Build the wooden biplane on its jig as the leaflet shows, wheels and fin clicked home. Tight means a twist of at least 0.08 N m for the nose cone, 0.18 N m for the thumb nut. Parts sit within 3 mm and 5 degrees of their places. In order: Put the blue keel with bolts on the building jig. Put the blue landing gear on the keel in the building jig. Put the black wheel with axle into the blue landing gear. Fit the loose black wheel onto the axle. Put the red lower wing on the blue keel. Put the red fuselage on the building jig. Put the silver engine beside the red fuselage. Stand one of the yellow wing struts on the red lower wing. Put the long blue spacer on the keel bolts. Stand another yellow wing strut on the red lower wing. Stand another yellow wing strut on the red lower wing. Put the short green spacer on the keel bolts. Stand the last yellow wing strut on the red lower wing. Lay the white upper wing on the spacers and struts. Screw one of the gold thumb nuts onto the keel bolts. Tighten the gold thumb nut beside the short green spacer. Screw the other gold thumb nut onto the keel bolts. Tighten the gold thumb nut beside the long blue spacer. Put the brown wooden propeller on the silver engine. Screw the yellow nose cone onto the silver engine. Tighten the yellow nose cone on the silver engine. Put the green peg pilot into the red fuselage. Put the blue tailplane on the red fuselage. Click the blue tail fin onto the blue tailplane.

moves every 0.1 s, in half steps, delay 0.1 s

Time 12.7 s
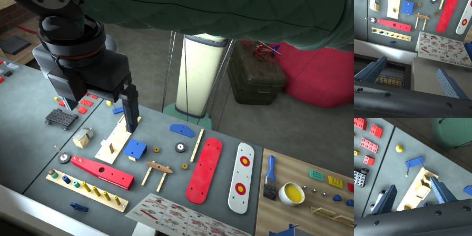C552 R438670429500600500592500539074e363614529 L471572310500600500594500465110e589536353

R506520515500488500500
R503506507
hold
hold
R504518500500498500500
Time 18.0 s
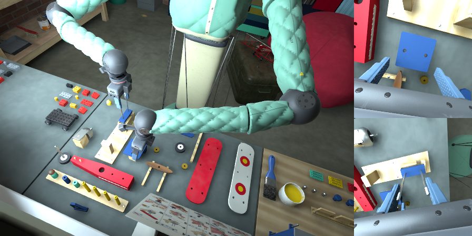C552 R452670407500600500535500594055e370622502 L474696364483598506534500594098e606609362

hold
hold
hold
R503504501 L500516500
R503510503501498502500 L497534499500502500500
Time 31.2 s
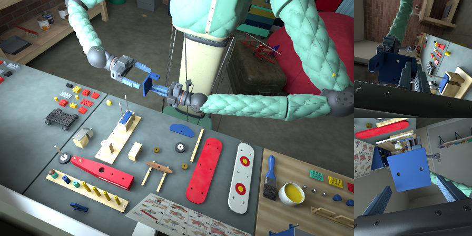C552 R478642418593518467534499594098e372628550 L484658422406500535500600500010e650613376

R518498496
R508498499498500501500
hold
hold
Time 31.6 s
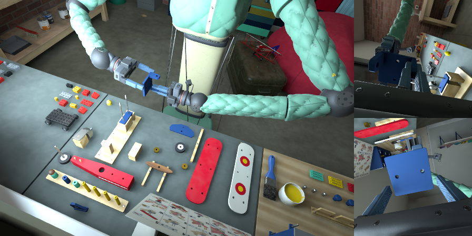C552 R481643417593518467534500594098e374631548 L484658422406500535500600500010e650614376

R503496501500500500460
R503496501500500500460
R503498503500500500460
R503498503500500500490
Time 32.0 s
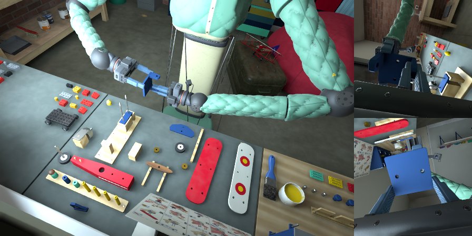C552 R481643417593518467534500594079e374631548 L484658422406500535500600500010e650613376

R503498501500500500490
R503498501500500500490
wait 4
L503496501498500501518
hold
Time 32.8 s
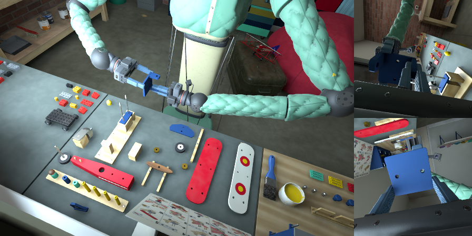C552 R481643417593517467534500594079e374631548 L484658422406500535500600500010e650613376

hold
hold
L516498497
L538498488
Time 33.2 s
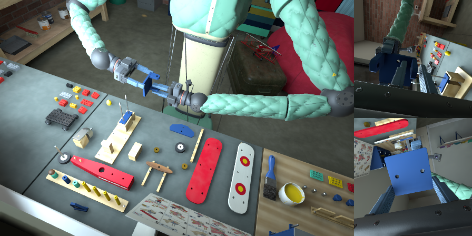C552 R481643417593517467534500594079e374631548 L484658422406500535500600499028e650613375

L557498482
L559498481
L544498485
L521498493
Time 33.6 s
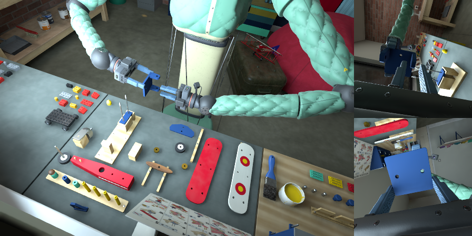C552 R481643417593517467534500594079e374631548 L495658418406500535500600499028e658607376

L506498499
hold
hold
hold
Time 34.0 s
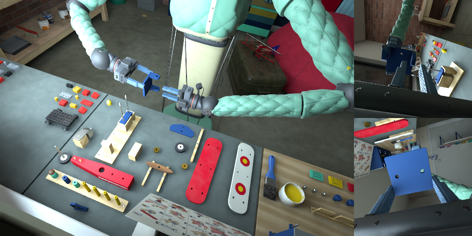C552 R481643417593517467534500594079e374631548 L496658418406500535500600499028e659605376

R502496504501500502500 L507498501
R493498505504500509500 L533498490
R483500507507500521500 L559498481
R475504509511500530500 L570496476
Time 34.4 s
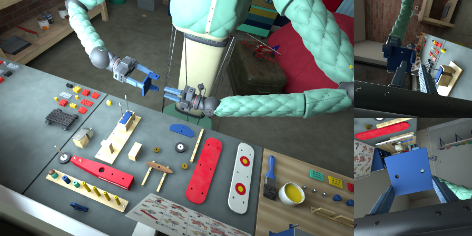C552 R480643417592522467534499594079e373629548 L500658416406500535500600499028e661603376

R470506511511500535500 L563496479
R466506513512500536500e463432475 L540498487
R464506513514500537500 L516498497
R462506512514500537500
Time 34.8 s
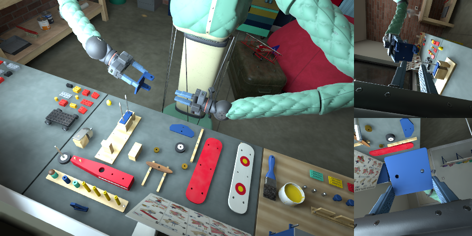C552 R474644419585542469534500594079e364615545 L510658412406500535500600499028e670595378

R464508512514500537500
R467506505512498538500
R470504496512498538500
R475508487514500537500 L503498501
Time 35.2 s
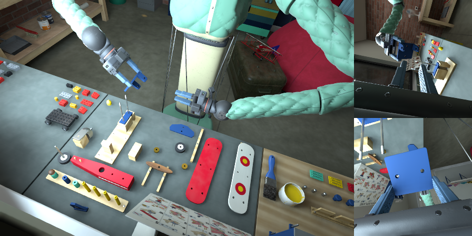C552 R465646420569568476534500594079e360606541 L510658413406500535500600499028e670595379

R481512482514502537500
R489518479512500538500
R495520478512500538500
R497522477512500538500
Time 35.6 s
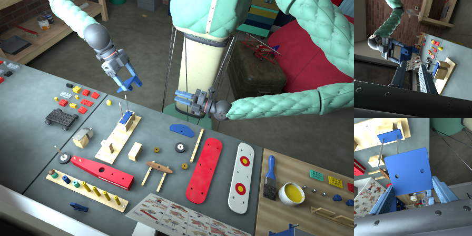C552 R461650416548586483534500594079e360609530 L510658412406500535500600499028e670595378

R498522479514500537500
R498522479514500537500
R498522479512500538500
R496520480512500538500
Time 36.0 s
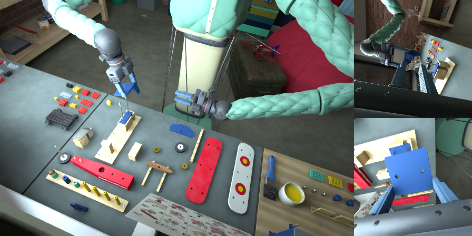C552 R460655411524597491535500594079e364614513 L510658412406500535500600499028e670595379

R496520480512500538500
R496518480512500538500
R496518480513500536500
R497512484511500530500e522488421
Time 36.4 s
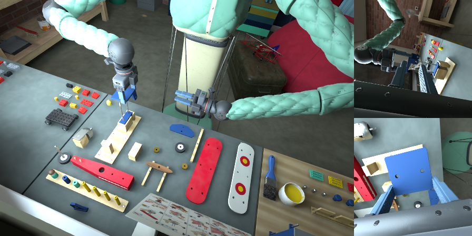C552 R459659407498600500535501594079e370618496 L510658412406500535500600499028e670595379

R497510488509500525500e511470430
R498504494504500514500e505476456
R498500501
R500496504500500500500
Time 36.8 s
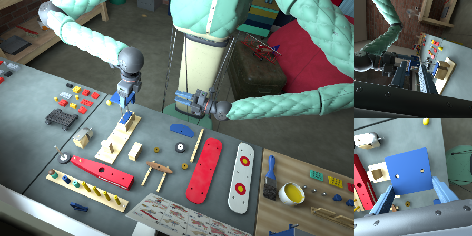C552 R459662404484599506535500594079e372614483 L510658412406500535500600499028e670595379

hold
hold
hold
R498500501
L497498503
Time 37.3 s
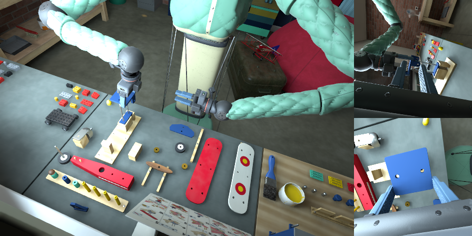C552 R459662405484599506535500594079e372614483 L510658412406500535500600499028e670595379

L497498503
hold
hold
R499502503
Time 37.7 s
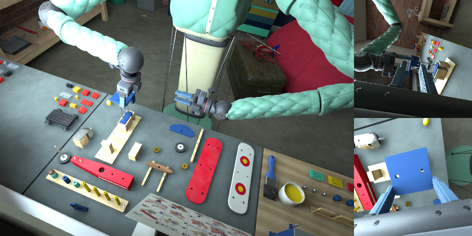C552 R459662404484599506535500594079e372614483 L510658412406500535500600499028e670595378

R499508503
R499510503
R501508502
R501506502
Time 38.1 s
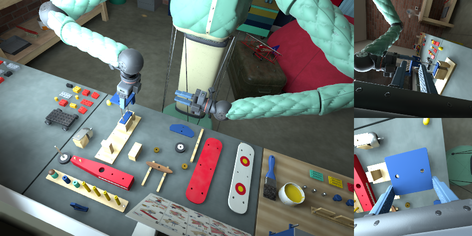C552 R458664404484599506535500594079e372615484 L510658412406500535500600499028e670595378

R500506504
R500502504
hold
hold
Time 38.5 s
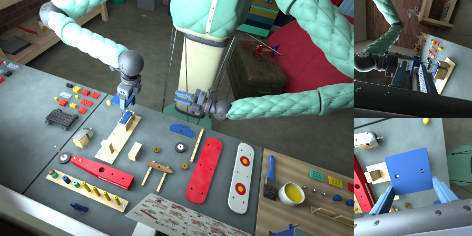C552 R458665405484599506535500594079e372615484 L510658412406500535500600499028e670595378

hold
R501522502
R501546502
R499560503
R498558501498500501500
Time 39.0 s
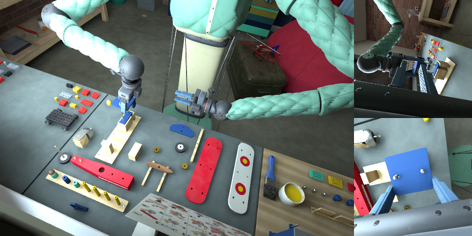C552 R459671405484599506535500594079e373617485 L510658412406500535500600499028e670595379

R499562503
R502562504
R501562502
R501558502
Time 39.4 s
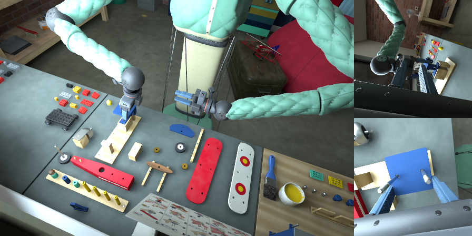C552 R459684405484598505535501594079e375622487 L510658412406500535500600499028e670595378

R499550503
R499542503
R499530503
R501516502
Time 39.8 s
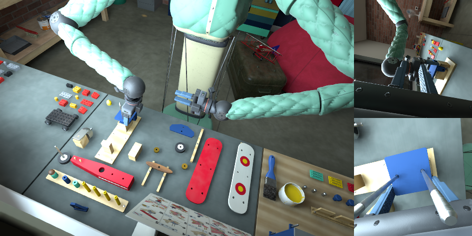C552 R458695405484598505535501594079e377626488 L510658412406500535500600499028e670595378

R501506502
hold
hold
R498498501500500500517 L499498503500500500540
L499498503500500500540
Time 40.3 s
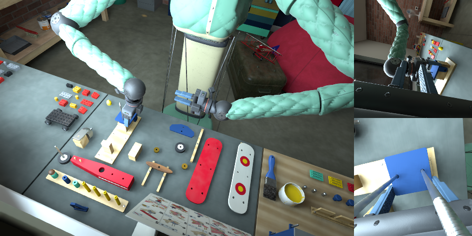C552 R459696405483598505535501594079e377627488 L510658412406500535500600499028e670595378

L501498502500500500540
L501498502500500500521
hold
L499496503
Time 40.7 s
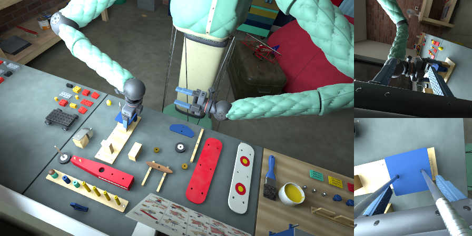C552 R458697404483598506535500594096e377627488 L510658412406500535500600500072e670595379

R501482497 L499496503505500496500
R503454488497504499500e498484479 L499498503515498489500
R499436463497508497500 L501498502522498481500
R493436433498512496500 L501498502527498477500
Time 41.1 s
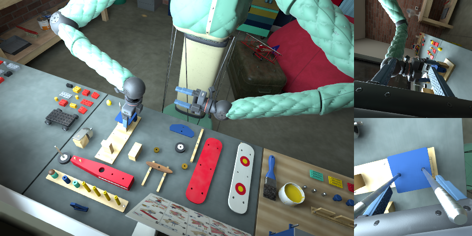C552 R459693403484599505535501593096e377625487 L510658412406501535503600504072e670594378

R475448413496516495500 L501498502531498476500
R451464408496520495500 L501500502533498475500
R425480417495522493500 L502500504533496475500
R412490427495520493500 L500498504530494474500
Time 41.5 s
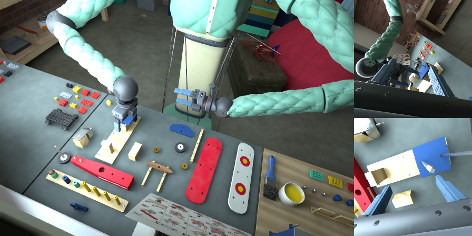C552 R454682387487599504545502589096e378622480 L510658412407510535519595525072e668588375

R404494435494518496500 L500498504530494474500
R406496439496518495500 L502498504531494476500
R405498437496518495500 L502498504531492476500
R404498435496518495500e501486482 L503498503532492473500
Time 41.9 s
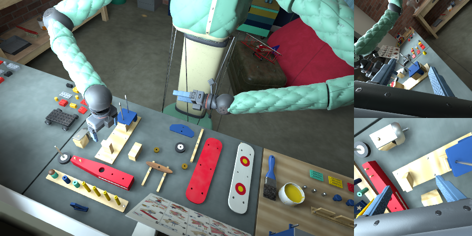C552 R435681373492600503557502582096e376619480 L511658412408519534534582546072e666581372

R402496440496520495500 L503498503532492473500
R399496448496520495500 L501498502531490476500
R394498461496520495500 L502500504529488476500
R391496475496518495500 L502498504528488475500
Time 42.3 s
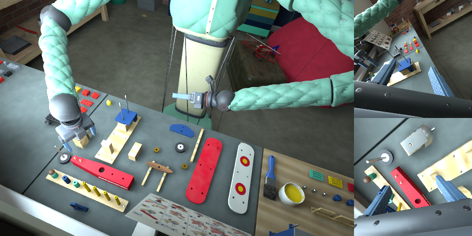C552 R415682360496600502568501573096e375616478 L511658412410528534544562565072e663574369

R397494488496514495500 L503498503530488474500
R414496498497512497500 L502498504531486476500
R438498503497508499500 L502498504529484476500
L503500503528484475500
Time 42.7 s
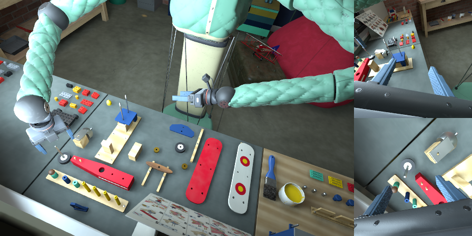C552 R394681356500600500576500565096e373614481 L511658412413537532546538580072e661569367

R496496502 L505498502528484475500
L503498503527484477500
L502500504526484480500
L502500506521486482500
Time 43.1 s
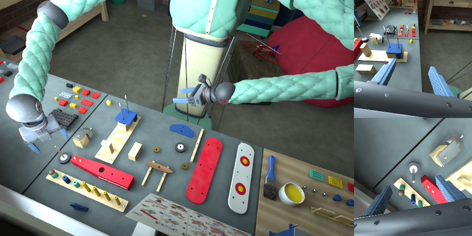C552 R390681357500600500577500564096e372613482 L512659412416545531541513590072e662567368

L502498506514490487500
hold
hold
L497498508500500500500
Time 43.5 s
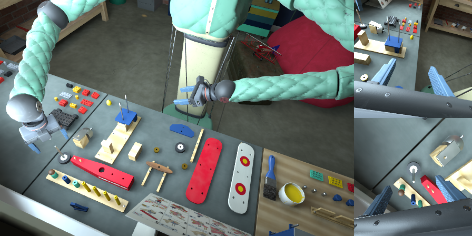C552 R390681357500600500577500564096e372613482 L513659412419550530535500594072e664569369

hold
hold
hold
hold
R503494503 L500498509
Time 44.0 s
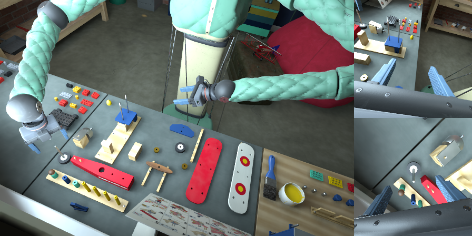C552 R390681357500600500577500564096e372613482 L513659412419550530535500594072e664570369

hold
hold
hold
R501522502500502500460
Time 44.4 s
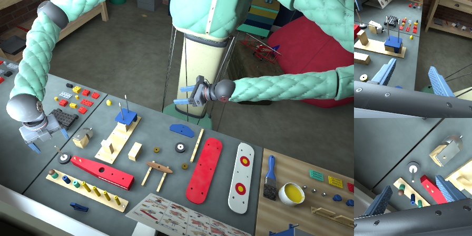C552 R391681357500600500577500564096e372613482 L513659412419550530535500594072e665570369

R501546502500502500460
R503564503500500500460e522524480
R503562501500500500460
R501554502500500500460
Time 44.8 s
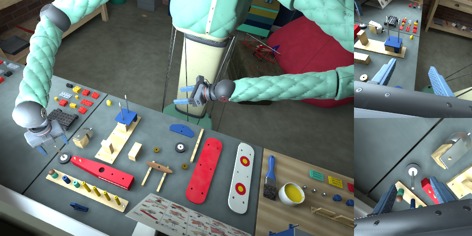C552 R391691357500600500577500564062e374616482 L513659412419550530535500594072e664570369

R501536502500500500470
R501516502
hold
hold
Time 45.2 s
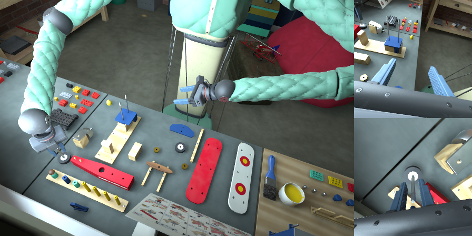C552 R391698357500600500577500564026e376619481 L513659412419550530535500594072e664570369

hold
hold
hold
R501496502500500500474
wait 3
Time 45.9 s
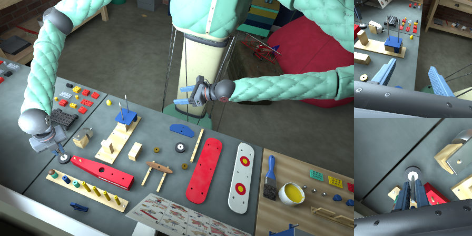C552 R391698357500600500577500564007e376619481 L513659412419550530535500594072e664570369

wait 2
R501480502
R501448502
R503416501498500494500
R506396499493500483500
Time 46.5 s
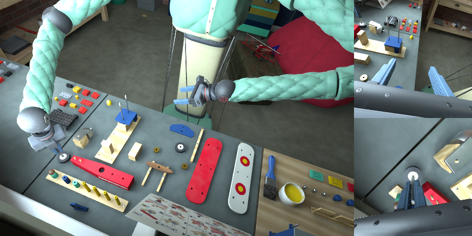C552 R391694357500600500577500564007e375618481 L513659412419550530535500594072e664570369

R507388501491500474500e481472511
R509382500488500468500 L497496508
R518384507487500466500
R537392519487500466500 L499498507
